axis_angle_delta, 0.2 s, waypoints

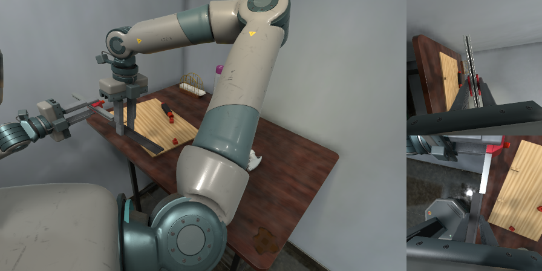R 502 -132 138, -4 12 -99, 62 -78 -12, 28. L 672 -26 135, 62 -78 0, 0 0 100, 27. Base. Camera -111 -198 565, 76 -24 -60, -25 -97 7

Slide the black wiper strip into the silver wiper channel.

right position: 0.1 0.1 0.3; gripper: 1.8
left position: 0.0 0.0 0.0; rotation: -0.53 -0.84 -0.16 0.1; gripper: 1.7
base: 0.0 0.0 0.0
